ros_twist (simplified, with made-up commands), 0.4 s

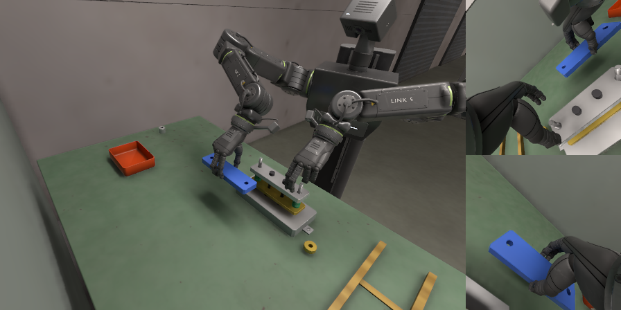R 589 -200 967, -1 0 -100, 95 -30 -1, 43, tips 12 12 105, 21 67 105, 6 68 105, -8 35 47, -18 35 43. L 551 -15 991, 0 0 -100, -95 30 0, 63, tips 12 -1 104, 20 -77 105, 5 -76 106, -9 -34 55, -18 -33 50. Camera 1062 68 1368, -74 -40 -54, -51 86 7

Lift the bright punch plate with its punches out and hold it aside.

right_twist: {linear: {x: 0.054, y: -0.096, z: -0.169}, angular: {x: 0.01, y: 0.00, z: 0.00}}
right_gripper: {position: 0.028}
right_thumb: {thumb_x: 0.000, thumb_y: 0.000, thumb_z: 0.000}
right_index: {index_x: 0.000, index_y: 0.000, index_z: 0.000}
right_middle: {middle_x: 0.000, middle_y: 0.000, middle_z: 0.000}
right_ring: {ring_x: 0.000, ring_y: 0.000, ring_z: 0.000}
right_little: {little_x: 0.000, little_y: 0.000, little_z: 0.000}
left_twist: {linear: {x: -0.052, y: -0.107, z: -0.076}, angular: {x: 0.00, y: 0.00, z: 0.00}}
left_gripper: {position: 0.063}
left_thumb: {thumb_x: 0.000, thumb_y: 0.000, thumb_z: 0.000}
left_index: {index_x: 0.000, index_y: 0.000, index_z: 0.000}
left_middle: {middle_x: 0.000, middle_y: 0.000, middle_z: 0.000}
left_ring: {ring_x: 0.000, ring_y: 0.000, ring_z: 0.000}
left_little: {little_x: 0.000, little_y: 0.000, little_z: 0.000}
